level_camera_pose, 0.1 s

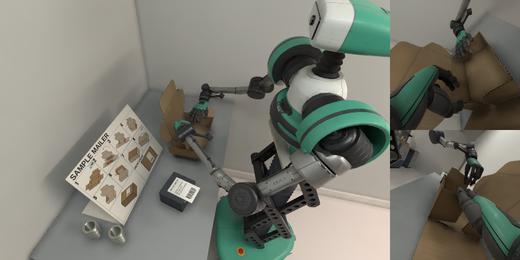R 54 859 952, -8 83 -55, -31 -54 -78, 29, tips 51 105 74, 26 143 97, 5 153 102, -18 145 97, -40 123 85. L -45 760 742, -21 95 21, -6 21 -98, 29, tips 15 -26 124, 24 -69 125, 6 -69 125, -10 -40 66, -21 -39 60. Base. Camera 878, 1 69 72, 100 -2 0
R513715488492583445469446422029t500500500i500500500m500500500r500500500l500500500 L489690435479595521494521402029t500500500i500500500m500500500r500500500l500500500 B500500500

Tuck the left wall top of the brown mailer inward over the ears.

R514715488493583445468446422029l500499502 L489693436478595521493520402031t500502500i500499500m500499500
